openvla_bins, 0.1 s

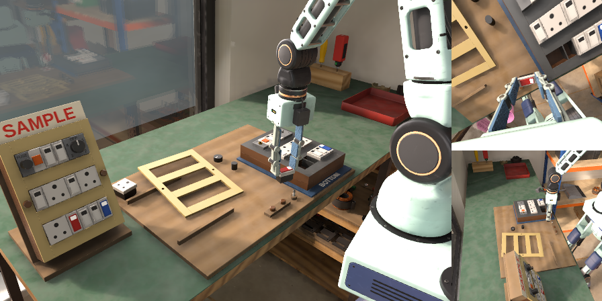R 148 34 996, -2 87 49, 88 -21 42, 43. Base. Camera 611, 2 -87 -49

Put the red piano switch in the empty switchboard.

130 119 126 129 116 122 65 128 128 128
